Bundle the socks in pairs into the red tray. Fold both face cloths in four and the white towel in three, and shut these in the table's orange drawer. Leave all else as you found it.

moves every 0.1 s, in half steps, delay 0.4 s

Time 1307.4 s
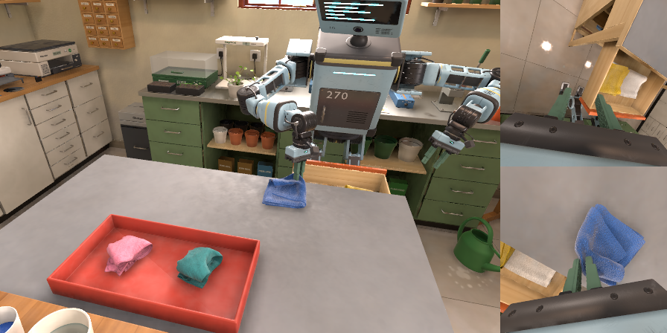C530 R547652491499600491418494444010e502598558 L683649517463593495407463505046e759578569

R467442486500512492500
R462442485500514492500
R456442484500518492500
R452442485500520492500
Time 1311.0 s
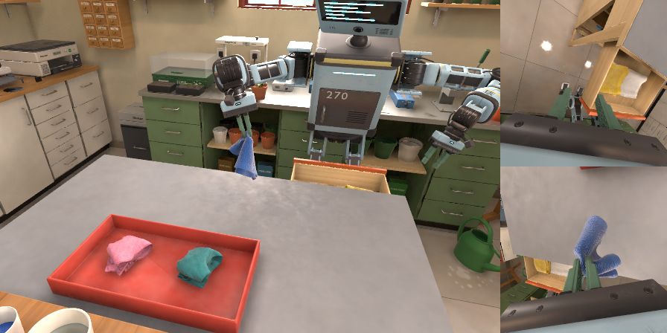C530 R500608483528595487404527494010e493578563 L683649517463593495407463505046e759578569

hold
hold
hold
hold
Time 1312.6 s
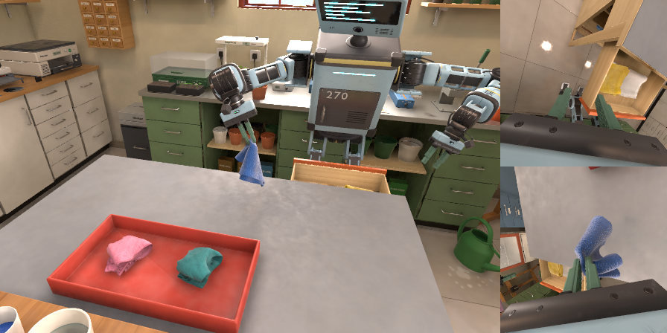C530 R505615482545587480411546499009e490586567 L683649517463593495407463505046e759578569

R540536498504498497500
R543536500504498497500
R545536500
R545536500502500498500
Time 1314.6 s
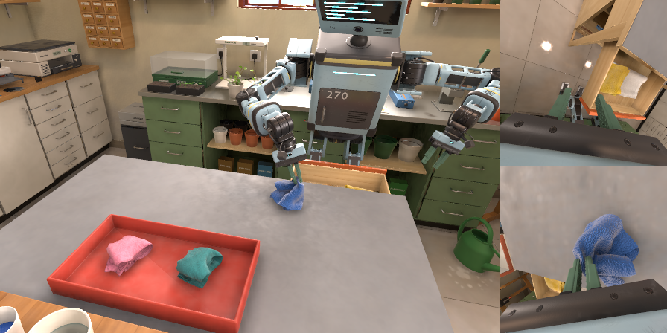C530 R548651480532594486405533502009e504602559 L683649517463593495407463505046e759578569

R533524500504502520500
R530520498504500520500
R528516497502500520500
R526514497502502520500
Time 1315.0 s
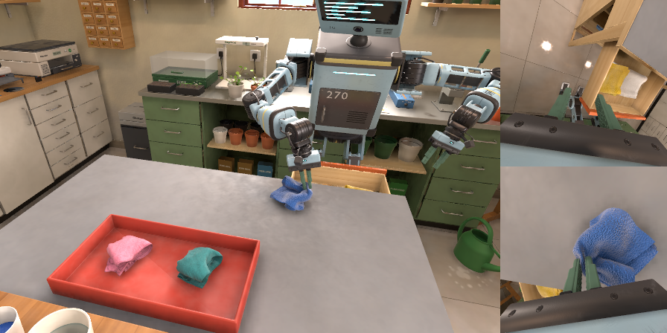C530 R555656479520597487402520503009e509603554 L683649517463593495407463505046e759578569

R526514499501502518500
R524514499503500518500
R522514500503500518500
R518512499501500518500
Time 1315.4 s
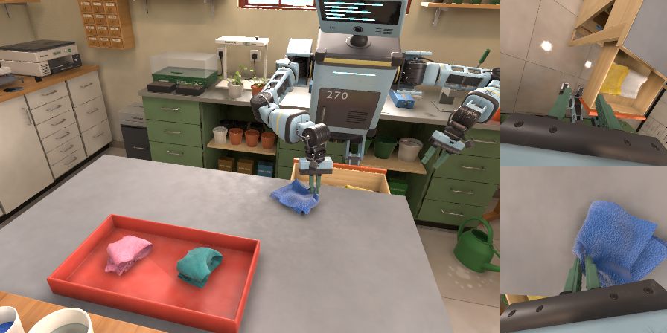C530 R562661479506599490400506504009e517603549 L683649517463593495407463505046e759578569

R516510499501502514500e528492486
hold
R504502499500500502500
hold
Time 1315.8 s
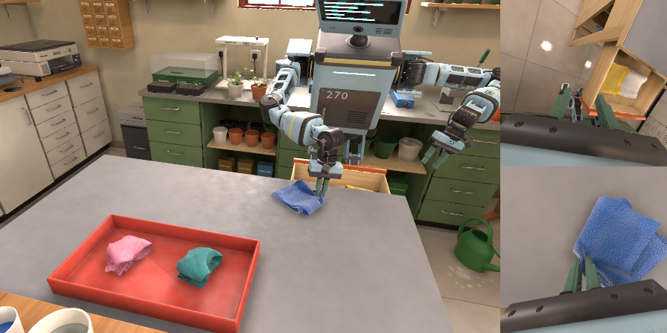C530 R567664479492599492400493505009e526603545 L683649517463593495407463505046e759578569

hold
R502500500500500500510
R502498500500500500517
R502496500
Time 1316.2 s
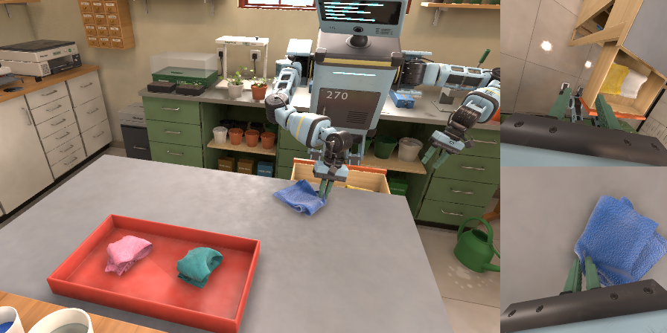C530 R569665479486599492401486505009e530602543 L683649517463593495407463505046e759578569

R500492500500500500505
R500486500500498498500
R498478500500494498503
R494462501501488496500
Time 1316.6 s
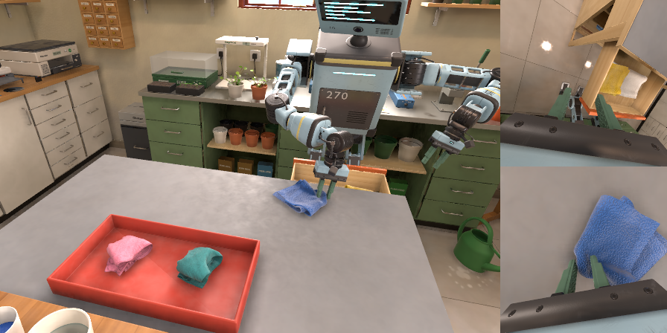C530 R569664479486599492401486505026e530602543 L683649517463593495407463505046e759578569

R492452502503484493500
R493456503503480493500
R491466504503476495500
R489474504503474495500
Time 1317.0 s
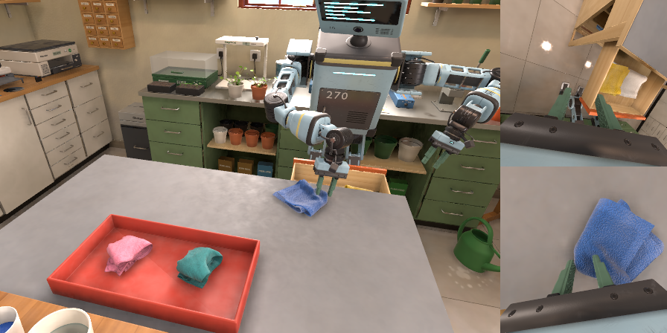C530 R569661479487599492401487502034e529600543 L683649517463593495407463505046e759578569

R487480505504472497503
R483484507504468497500
R483484509506464497500
R480484510504464497500
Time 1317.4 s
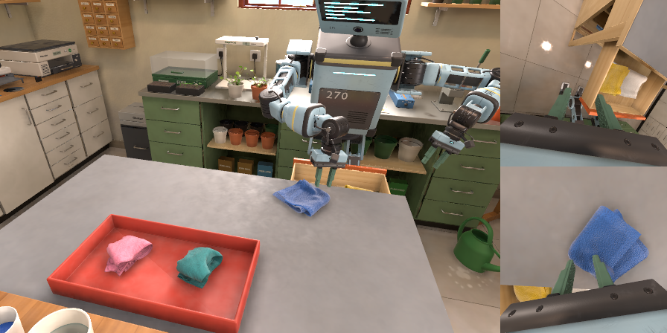C530 R567652479493599492401492486034e524597544 L683649517463593495407463505046e759578569

R481486510504464497500e477486508
R480488510504464497500e477486508
R482490512504464497500
R482490512504466497500
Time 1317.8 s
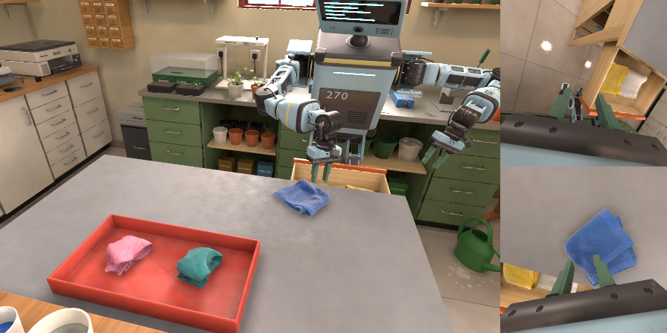C530 R564648481497600494408495462037e520595545 L683649517463593495407463505046e759578569

R481490510502468500500
R483492507502472500500
R487492507502476498500
R493494503500486498500
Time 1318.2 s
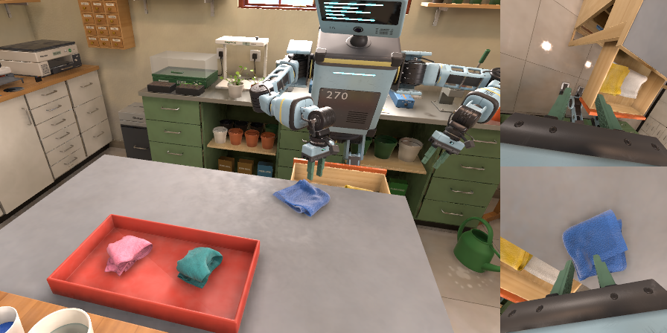C530 R560646483501600496421498439037e515593547 L683649517463593495407463505046e759578569

hold
hold
hold
R493502497501508496500
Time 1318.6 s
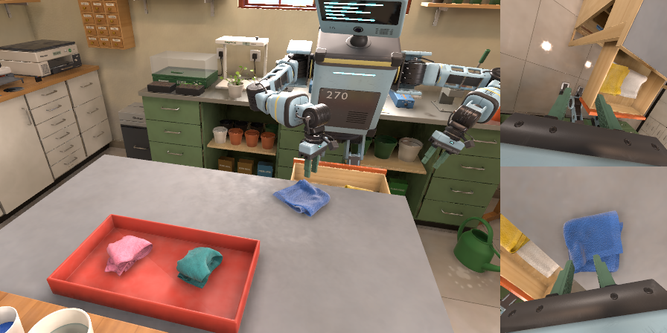C530 R556644485503600498434500425037e512592549 L683649517463593495407463505046e759578569

R485504497502518489500
R477504496501522485500
R475504495501524485497
R475504495501526485497
R475504495503526483500
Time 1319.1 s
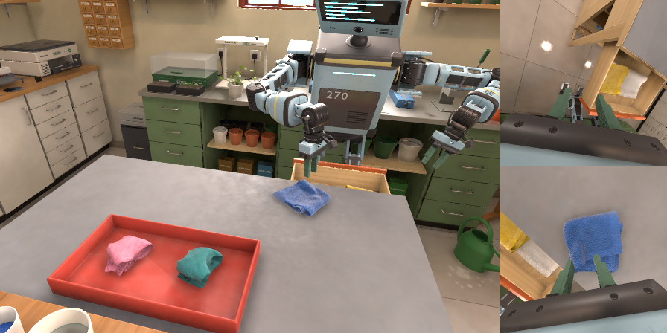C530 R556644485504600497433501425037e511592549 L683649517463593495407463505046e759578569

R472504493503526483500
R472504493505528483500
R470504494507528482500
R472504493506528480496e486504513
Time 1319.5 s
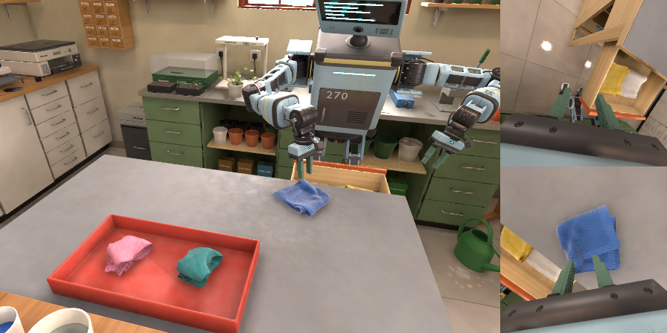C530 R551645484514599497422509438034e507594553 L683649517463593495407463505046e759578569

R472504493507528482500
R472504493509528482500
R476506492509528482500
R476506490511528482500
